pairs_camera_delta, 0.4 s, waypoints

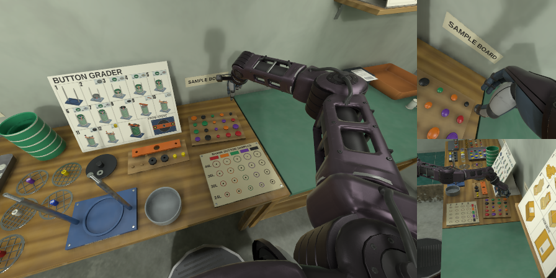R 96 -190 710, 0 63 77, -3 -77 63, 30, tips 13 18 105, 20 59 105, 5 61 105, -9 34 55, -18 33 50. Base. Head -20 51. Camera 582, 0 -63 -78

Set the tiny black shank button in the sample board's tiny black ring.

position x=+17 y=+39 z=+84 rotation rx=+0.3 ry=+5.6 rz=+6.7 grip=-3 thumb thumb_x=+0 thumb_y=+2 thumb_z=+0 index index_x=+0 index_y=+0 index_z=+0 middle middle_x=+0 middle_y=-1 middle_z=+0 ring ring_x=+0 ring_y=+0 ring_z=+0 little little_x=+1 little_y=+0 little_z=+0 | head pan=+0.1 tilt=+0.0
